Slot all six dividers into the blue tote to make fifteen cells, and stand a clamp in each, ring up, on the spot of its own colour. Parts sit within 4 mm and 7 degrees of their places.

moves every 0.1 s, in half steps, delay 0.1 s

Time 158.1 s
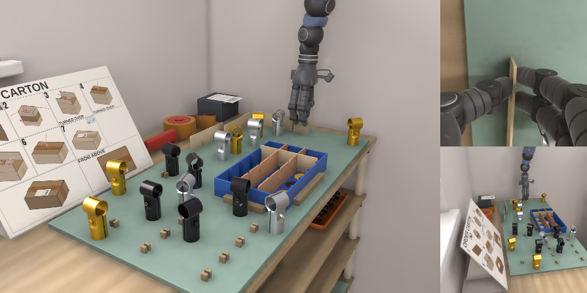C522 R564602559494600493444491418000t500490676i515509678m485509678e559418512

R501442492t500524487i500481491
R499412484m500482491
R495396467
R492394447
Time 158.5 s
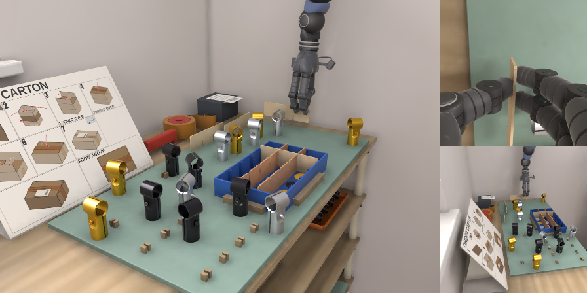C522 R563586556494600493444491417000t500490676i515509677m485509677e563402507

R486406425
R480432404e503430444
R477454390
R476478380
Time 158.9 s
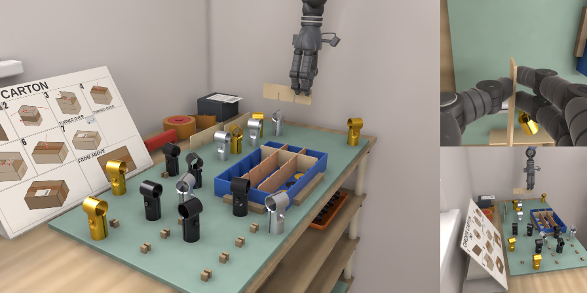C522 R559571537494600494444491417000t500490676i515509677m485509677e566385494

R476492378
R478506378
R478514380
R478520380
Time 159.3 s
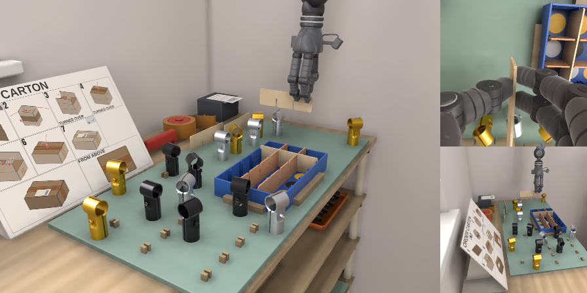C522 R554572512494600493444491417000t500490676i515509677m485509677e564379487

R478524380e471516486
R478526382
R478530382
R479534388500500500500
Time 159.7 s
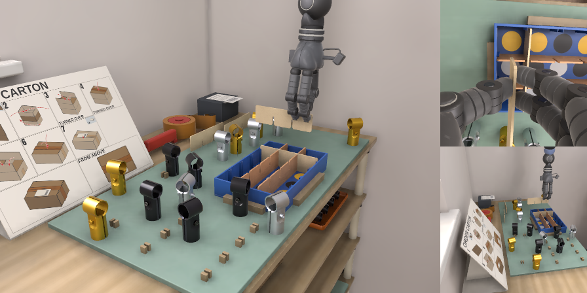C522 R549578487495600493444491418000t500490676i515509677m485509677e559382484

R482536398
R490534427
R494530457
R500520480
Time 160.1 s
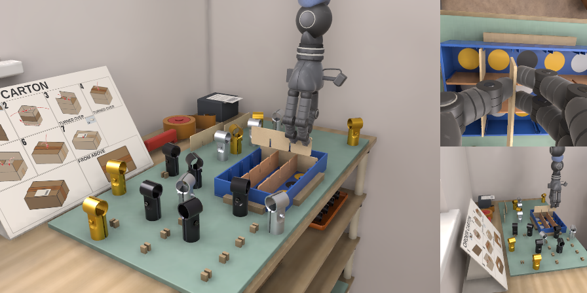C522 R546586471495600494444492418000t500490676i515509677m485509677e553390485

R501510492
hold
hold
hold
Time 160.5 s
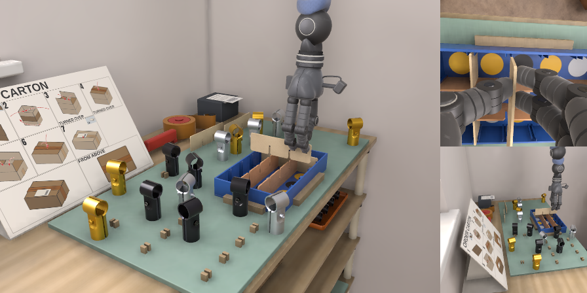C522 R545588470495600493444492418000t500490676i515509677m485509677e552392486

hold
hold
R504498504
hold
hold
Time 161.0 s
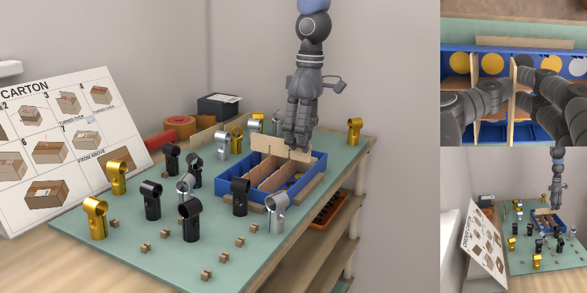C522 R545588470495600493444492418000t500490676i515509677m485509677e552392486

hold
R506498500498500502500
R508498505496500504500
R508500505496502504500
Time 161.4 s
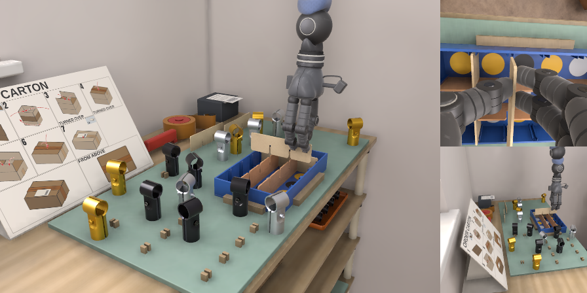C522 R546588471494599492444490418000t500490676i515509677m485509677e553392487

R506506504
R504510500500500502500
R502510500
R502508500
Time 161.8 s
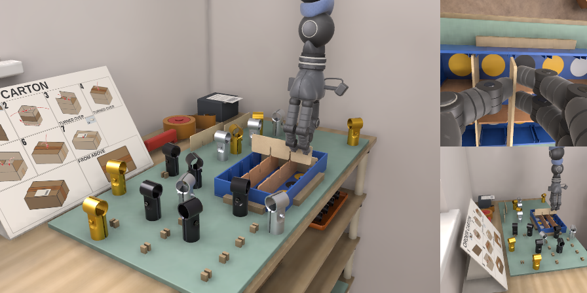C522 R546590471492599491444488418000t500490676i515509677m485509677e552394489

R504508500
R504510498
R504510498
R502510500
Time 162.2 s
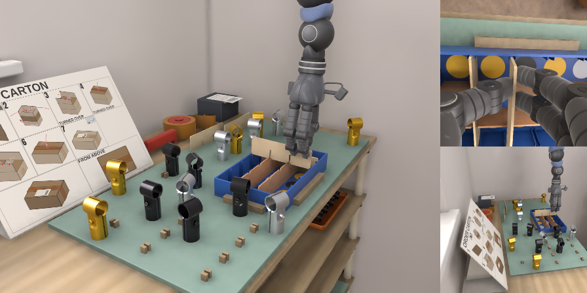C522 R546592471492599491444488418000t500490676i515509678m485509677e551397490

R502510500
R502510500
R504512500
R504512500
